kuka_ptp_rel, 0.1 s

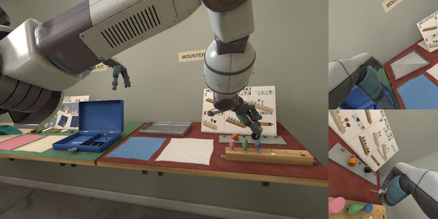R joints -1 115 -14 102 23 -43 87, 634 -782 125, 5 -53 -84, 91 -32 25, 4, tips 22 40 154, 24 74 155, 8 56 78. L joints 103 17 -58 108 49 -112 70, 688 -80 353, 0 0 -100, -100 0 0, 119, tips 22 14 152, 30 -130 154, 6 -130 154. Torso joints 475. Base. Camera -203 -653 412, 92 33 -21, 32 -94 -9

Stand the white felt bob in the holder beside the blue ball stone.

R: PTP_REL {A1 0.09, A2 1.26, A3 -2.36, A4 0.16, A5 -2.78, A6 1.37, A7 -2.70}
R: GRIP(0.0)
R: SET_thumb({thumb_x -0.8, thumb_y -2.7, thumb_z 0.2})
R: SET_index({index_x -1.0, index_y 1.8, index_z 0.8})
